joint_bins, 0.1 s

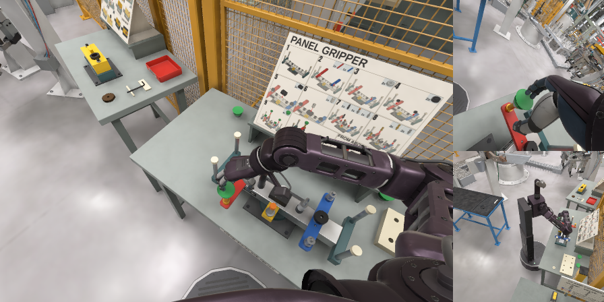R joints 43 54 -64 128 68 -58 -10, 355 -71 183, 0 0 -100, 25 97 0, 54, tips 12 5 104, 20 72 106, 5 72 105, -8 34 55, -18 33 50. Torso joints 808. Base. Head -8 55. Camera 122 -13 691, 57 -8 -82, -14 -99 0

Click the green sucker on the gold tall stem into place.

126 128 127 127 127 130 127 172 128 128 128 128 128 128 128 128 128 128 128 128 128 128 128 128 128 128 128 128 128
